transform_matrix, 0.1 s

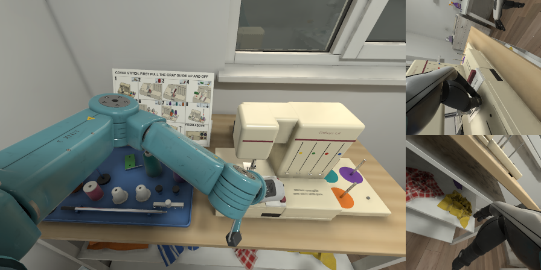R 341 -361 678, 0 0 -100, 100 0 0, 96, tips 15 -12 123, 21 106 124, 4 106 125. L 446 -10 904, 46 25 -85, -47 88 0, 0, tips 15 -39 124, 17 -51 125, 6 -43 72. Base. Head 22 42. Camera 160 31 1333, 69 28 -67, 38 -93 0
right matrix: -0.001 1.000 0.000 0.341 1.000 0.001 -0.001 -0.361 -0.001 0.000 -1.000 0.678; gripper: 0.096; thumb: 0.015 -0.012 0.123; index: 0.021 0.106 0.124; middle: 0.004 0.106 0.125
left matrix: -0.753 -0.471 0.459 0.446 -0.402 0.882 0.245 -0.010 -0.520 0.000 -0.854 0.904; gripper: 0.000; thumb: 0.015 -0.039 0.124; index: 0.017 -0.051 0.125; middle: 0.006 -0.043 0.072
base: 0.000 0.000 0.000
head: 0.386 0.730

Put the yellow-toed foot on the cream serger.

left matrix: -0.753 -0.471 0.459 0.449 -0.402 0.882 0.245 -0.008 -0.520 0.000 -0.854 0.904; gripper: 0.001; thumb: 0.016 -0.044 0.123; index: 0.017 -0.045 0.124; middle: 0.006 -0.043 0.069
